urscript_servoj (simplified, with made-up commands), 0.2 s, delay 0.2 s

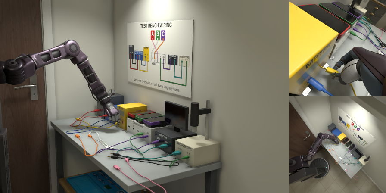R joints 125 50 136 86 -50 22 -29, 209 -650 46, 24 -23 -94, -91 -38 -14, 0, tips 12 30 104, 16 48 106, 5 38 53, -9 36 47, -18 35 43. Torso joints 641. Base. Camera -1514 -351 523, 95 -25 -19, -26 -97 0
servoj([2.1776, 0.8723, 2.3819, 1.5048, -0.8741, 0.3894, -0.5115])
rq_move(255)
set_thumb([0.012, 0.030, 0.104])
set_index([0.016, 0.048, 0.106])
set_middle([0.005, 0.038, 0.053])
set_ring([-0.009, 0.036, 0.047])
set_little([-0.018, 0.035, 0.043])
set_torso([0.641])
set_base([0.000, 0.000, 0.0000])

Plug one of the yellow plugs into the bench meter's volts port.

servoj([2.1761, 0.8595, 2.3700, 1.5281, -0.8752, 0.3692, -0.4986])
set_thumb([0.016, 0.040, 0.101])
set_index([0.015, 0.037, 0.102])
set_middle([0.005, 0.038, 0.052])
set_little([-0.018, 0.034, 0.044])
set_base([0.000, 0.000, -0.0001])
